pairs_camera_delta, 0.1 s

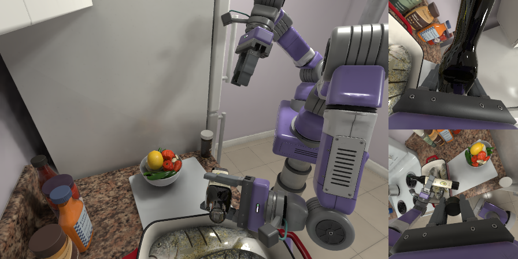R 123 -131 519, -32 94 13, -20 -21 96, 31. L 33 138 436, -91 -12 39, 12 -99 -2, 56. Camera 567, 2 -84 -54

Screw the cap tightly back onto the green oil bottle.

R: position x=+0 y=+0 z=+0 grip=-31 | L: position x=+1 y=-23 z=-3 rotation rx=-7.9 ry=+0.2 rz=+2.2 grip=-10
